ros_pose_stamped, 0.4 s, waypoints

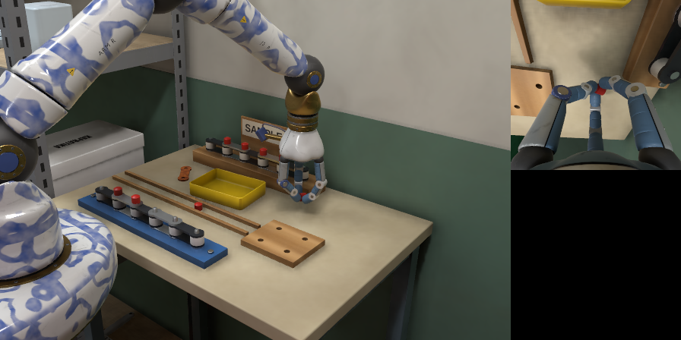R 584 -148 38, 3 2 -100, 93 -37 2, 8, tips 0 -6 145, 14 6 146, -13 7 146. Base. Camera -257 -718 536, 71 58 -40, 63 -77 0
pose: {position: {x: 0.5843, y: -0.1480, z: 0.0379}, orientation: {x: -0.828, y: -0.561, z: -0.016, w: 0.000}}
gripper: {position: 0.0076}
thumb: {thumb_x: 0.0000, thumb_y: -0.0056, thumb_z: 0.1450}
index: {index_x: 0.0137, index_y: 0.0062, index_z: 0.1458}
middle: {middle_x: -0.0133, middle_y: 0.0066, middle_z: 0.1456}
base: {forward: 0.0000, left: 0.0000, turn_left: 0.000}

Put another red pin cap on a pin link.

pose: {position: {x: 0.5867, y: -0.1525, z: 0.0560}, orientation: {x: -0.912, y: -0.393, z: -0.111, w: 0.034}}
gripper: {position: 0.0000}
thumb: {thumb_x: 0.0000, thumb_y: 0.0035, thumb_z: 0.1398}
index: {index_x: -0.0018, index_y: -0.0009, index_z: 0.1373}
middle: {middle_x: 0.0013, middle_y: -0.0011, middle_z: 0.1370}
